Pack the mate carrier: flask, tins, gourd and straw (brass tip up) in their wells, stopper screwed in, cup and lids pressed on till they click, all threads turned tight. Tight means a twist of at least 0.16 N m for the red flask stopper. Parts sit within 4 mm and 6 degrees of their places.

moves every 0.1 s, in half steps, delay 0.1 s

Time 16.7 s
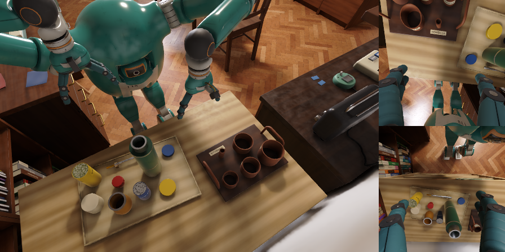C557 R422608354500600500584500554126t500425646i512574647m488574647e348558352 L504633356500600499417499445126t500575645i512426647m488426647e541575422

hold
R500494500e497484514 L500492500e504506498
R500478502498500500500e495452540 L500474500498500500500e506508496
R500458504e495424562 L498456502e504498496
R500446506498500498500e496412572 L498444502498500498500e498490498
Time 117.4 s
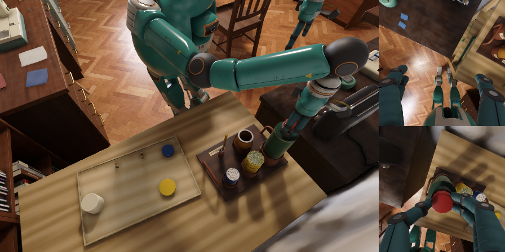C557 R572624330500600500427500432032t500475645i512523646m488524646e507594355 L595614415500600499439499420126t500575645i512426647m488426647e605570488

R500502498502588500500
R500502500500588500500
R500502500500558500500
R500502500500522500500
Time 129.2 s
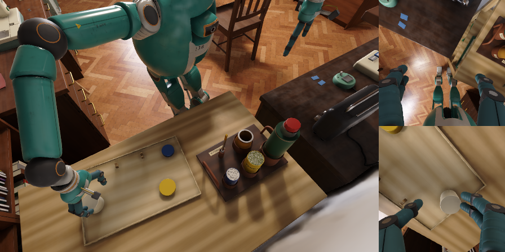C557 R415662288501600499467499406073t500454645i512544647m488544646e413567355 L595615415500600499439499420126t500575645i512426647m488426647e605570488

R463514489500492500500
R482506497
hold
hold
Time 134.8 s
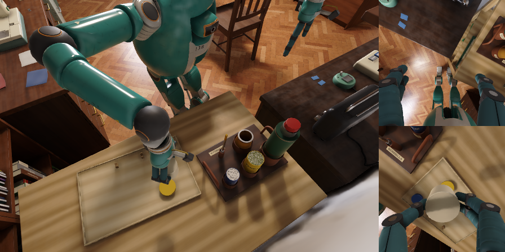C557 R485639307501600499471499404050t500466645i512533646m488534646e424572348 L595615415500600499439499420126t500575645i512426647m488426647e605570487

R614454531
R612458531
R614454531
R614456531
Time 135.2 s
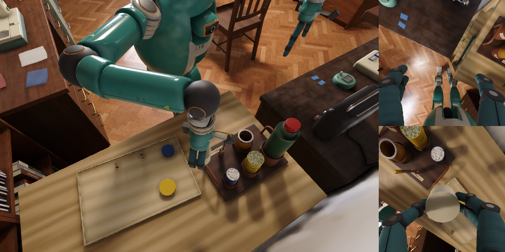C557 R510629313501600499471499404050t500466645i512533646m488534646e443578340 L595615415500600499439499420126t500575645i512426647m488426647e605570487

R614456531
R612456531
R612456531e614488507
R614458531e615480519
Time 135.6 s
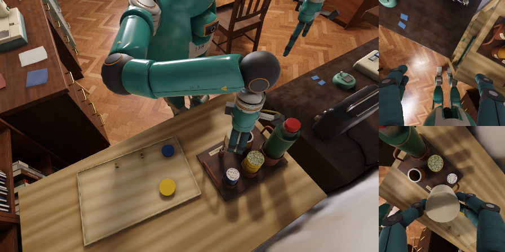C557 R535619320501600499471499404050t500466645i512533646m488534646e468579340 L595615415500600499439499420126t500575645i512426647m488426647e605570487

R614460531
R612464531
R602480528
R588486523
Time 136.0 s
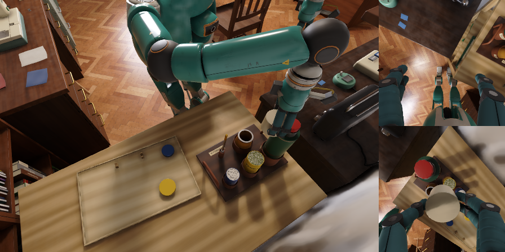C557 R560611327501600499471499404050t500466645i512533646m488534646e494574348 L595615415500600499439499420126t500575645i512426647m488426647e605570487

R563494517
R539500511
R518502503
hold
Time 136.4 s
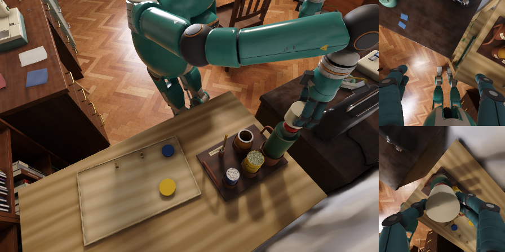C557 R573610330501600499471499404050t500466645i512533646m488534646e505573355 L595615415500600499439499420126t500575645i512426647m488426647e605570488

hold
hold
hold
R500506500502500502500
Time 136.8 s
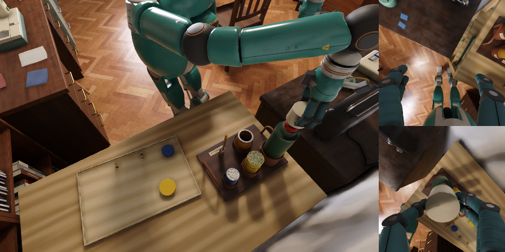C557 R573610330501600498471499404050t500466645i512533646m488534646e505573355 L595615415500600499439499420126t500575645i512426647m488426647e605570488

R500514498
R500524498502500502500
R498530498502500502500
R500532500
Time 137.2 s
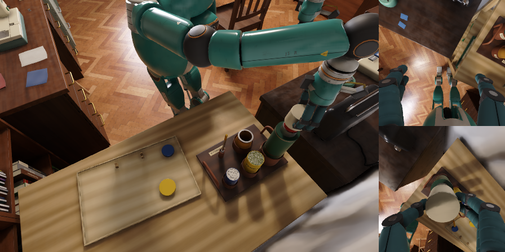C557 R573615330499600500471500404050t500466645i512533646m488534646e505575355 L595615415500600499439499420126t500575645i512426647m488426647e605570488

R500530500
R500526500
R500524500
R500522500
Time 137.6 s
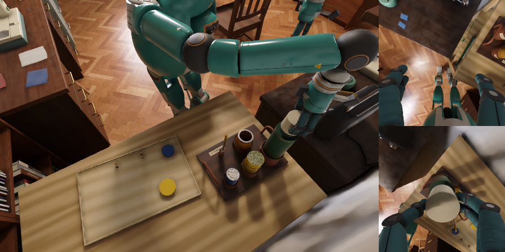C557 R573621330499600500471500404050t500466645i512533646m488534646e504579354 L595615415500600499439499420126t500575645i512426647m488426647e605570488

R500522500
R500516500
R500510500
hold
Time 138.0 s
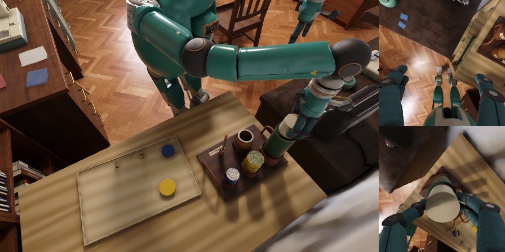C557 R573625330499600500471500404050t500466645i512533646m488534646e504581353 L595615415500600499439499420126t500575645i512426647m488426647e605570488

R500502500
hold
hold
Rt500514497i500488498m500488498
Rt500501500i500499500m500499500
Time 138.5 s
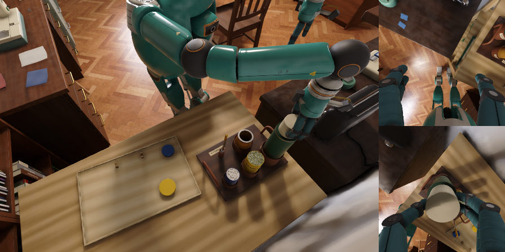C557 R572625330499600500471500404050t500466645i512533646m488534646e504581353 L595615415500600499439499420126t500575645i512426647m488426647e605570488

Rt500499500i500501500m500501500
Rt500498500i500503500m500503500
Rt500497500i500504500m500504500
Rt500496500i500505500m500505500
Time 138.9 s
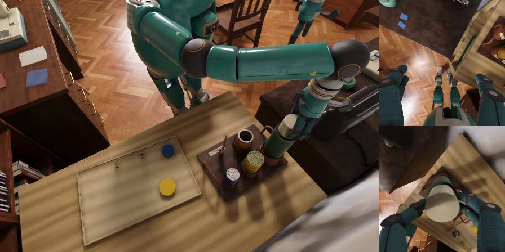C557 R572625330499600500471500404055t500463645i512535647m488536647e504581353 L595615415500600499439499420126t500575645i512426647m488426647e605570488

Rm500503500
hold
R500494500
R500482500
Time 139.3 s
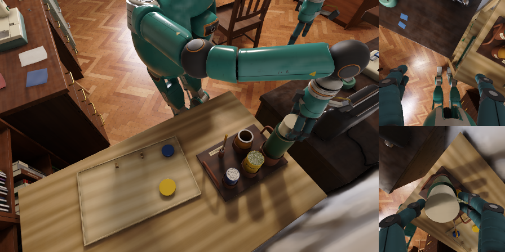C557 R572625330499600500471500404062t500460645i512539647m488539647e504581353 L595615415500600499439499420126t500575645i512426647m488426647e605570488

R500472500
R500470500
R500472500t500505500i500495500m500495500
R498476502
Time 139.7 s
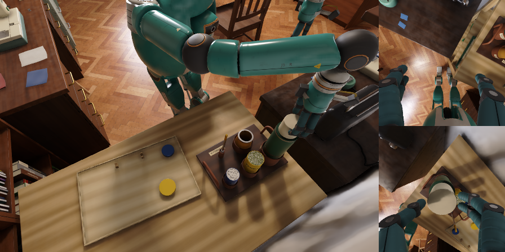C557 R573619330499600500472500404062t500460645i512539647m488539647e504579354 L595615415500600499439499420126t500575645i512426647m488426647e605570488

R498484502t500505500i500495500m500495500
R498492502t500505500i500495500m500495500
Rt500501500i500499500m500499500
Rt500507499i500494499m500494499
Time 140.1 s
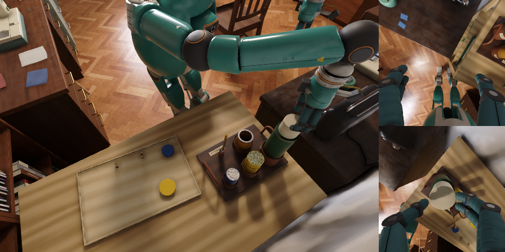C557 R572616330499600500471500404050t500466645i512533647m488533647e505577354 L595615415500600499439499420126t500575645i512426647m488426647e605570488

Rt500503500i500497500m500497500
Rt500511500i500489500m500489500
Rt500506499i500495499m500495499
Rt500516495i500487497m500487497
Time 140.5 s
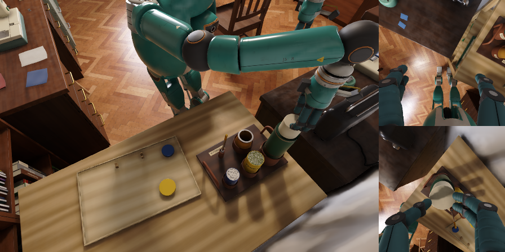C557 R572616330499600500471500404036t500474645i512526646m488526646e505577354 L595615415500600499439499420126t500575645i512426647m488426647e605570488

Rt500503500i500496500m500496500
Rt500506499i500495500m500495500
Rt500496503i500501502m500501502
Rt500505499i500496499m500496499
R500504500t500496502i500501501m500501501
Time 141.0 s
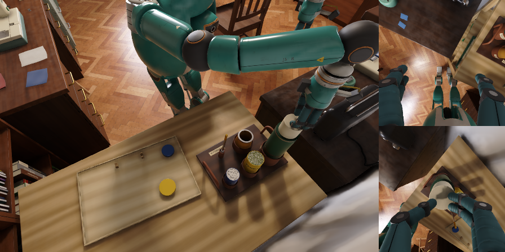C557 R572616330499600500471500404021t500481644i512519646m488519646e505577354 L595615415500600499439499420126t500575645i512426647m488426647e605570488

R500510500t500497501
R500514500
R500514500e498500496
R500518500i500502500m500502500
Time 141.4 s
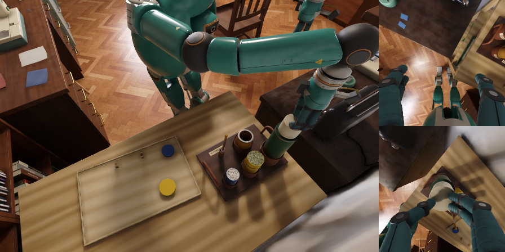C557 R572618330499600500471500404024t500479645i512520646m488520646e504577354 L595614415500600499439499420126t500575645i512426647m488426647e605570488

R500524500
R500526498502500502500t500498501i500502501m500502501
R500528498
R500530498t500499501
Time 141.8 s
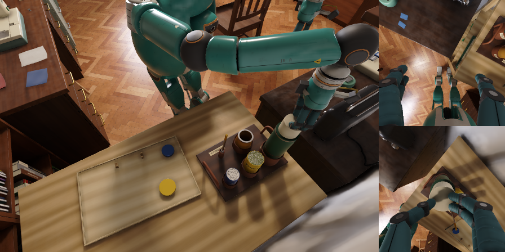C557 R572618331500600500471500404024t500479645i512520646m488520645e504577354 L595615415500600499439499420126t500575645i512426647m488426647e605570488

Rt500506499i500497500m500497500
Rt500512496i500492498m500492498
Rt500513495i500490497m500490497
Rt500511496i500491498m500491498
